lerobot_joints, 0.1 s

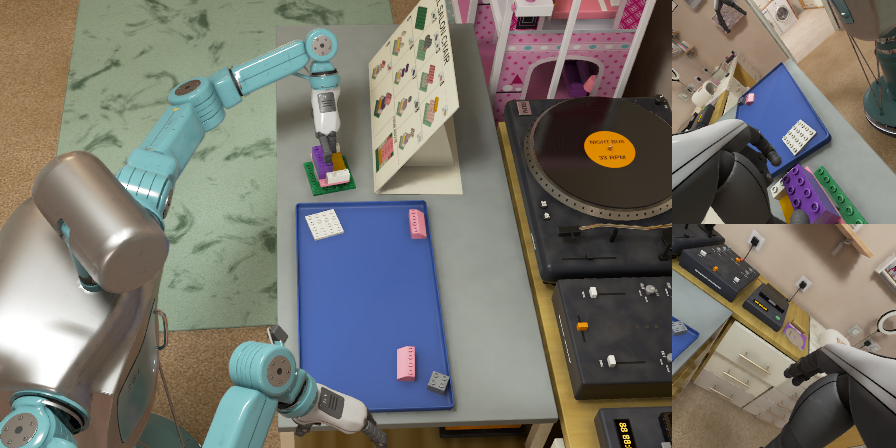R joints 118 37 -73 112 -106 99 -109, 533 -131 250, 0 0 -100, 100 0 0, 96, tips 15 -12 123, 21 106 124, 4 106 125. L joints 3 77 35 70 107 -107 -84, 370 589 93, -1 -1 -100, -40 92 0, 36, tips 15 -11 113, 15 -82 113, 6 -44 74. Torso joints 180. Base. Camera 614 -725 1500, -10 62 -78, 98 18 2
{"right_j1.pos": 118.2, "right_j2.pos": 36.6, "right_j3.pos": -72.9, "right_j4.pos": 111.9, "right_j5.pos": -106.3, "right_j6.pos": 99.2, "right_j7.pos": -108.8, "right_grip.pos": 100, "right_thumb_x.pos": 15.0, "right_thumb_y.pos": -12.0, "right_thumb_z.pos": 123.1, "right_index_x.pos": 21.2, "right_index_y.pos": 105.6, "right_index_z.pos": 124.3, "right_middle_x.pos": 4.0, "right_middle_y.pos": 106.3, "right_middle_z.pos": 125.3, "left_j1.pos": 3.0, "left_j2.pos": 76.5, "left_j3.pos": 35.1, "left_j4.pos": 69.7, "left_j5.pos": 107.3, "left_j6.pos": -107.0, "left_j7.pos": -83.5, "left_grip.pos": 38, "left_thumb_x.pos": 15.4, "left_thumb_y.pos": -11.5, "left_thumb_z.pos": 113.0, "left_index_x.pos": 15.1, "left_index_y.pos": -82.2, "left_index_z.pos": 113.3, "left_middle_x.pos": 6.2, "left_middle_y.pos": -43.7, "left_middle_z.pos": 74.2, "t1.pos": 180.3, "forward.pos": 0.0, "left.pos": 0.0, "turn_left.pos": 0.0}

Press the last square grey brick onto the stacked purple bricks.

{"right_j1.pos": 118.1, "right_j2.pos": 36.7, "right_j3.pos": -73.0, "right_j4.pos": 111.9, "right_j5.pos": -106.3, "right_j6.pos": 99.1, "right_j7.pos": -108.8, "right_grip.pos": 100, "right_thumb_x.pos": 15.0, "right_thumb_y.pos": -12.0, "right_thumb_z.pos": 123.1, "right_index_x.pos": 21.2, "right_index_y.pos": 105.6, "right_index_z.pos": 124.3, "right_middle_x.pos": 4.0, "right_middle_y.pos": 106.3, "right_middle_z.pos": 125.3, "left_j1.pos": 4.2, "left_j2.pos": 75.7, "left_j3.pos": 35.3, "left_j4.pos": 71.8, "left_j5.pos": 106.6, "left_j6.pos": -106.8, "left_j7.pos": -80.6, "left_grip.pos": 23, "left_thumb_x.pos": 17.4, "left_thumb_y.pos": -23.5, "left_thumb_z.pos": 106.0, "left_index_x.pos": 17.1, "left_index_y.pos": -70.2, "left_index_z.pos": 107.3, "left_middle_x.pos": 6.2, "left_middle_y.pos": -43.7, "left_middle_z.pos": 73.7, "t1.pos": 180.2, "forward.pos": 0.0, "left.pos": -0.1, "turn_left.pos": 0.0}
